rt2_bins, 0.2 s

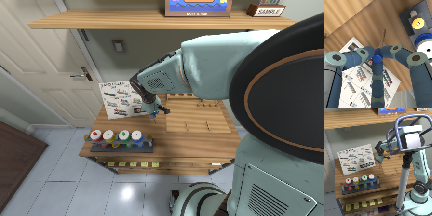R 403 253 296, 20 -7 -98, -43 89 -15, 12, tips 0 -14 146, 12 6 147, -13 7 146. Base. Head 0 50. Camera 45 210 768, 64 0 -76, 0 -100 0

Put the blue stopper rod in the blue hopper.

0 106 165 136 128 128 128 255 128 128 128 128 128 128 128 128 128 128 128 128 128 128
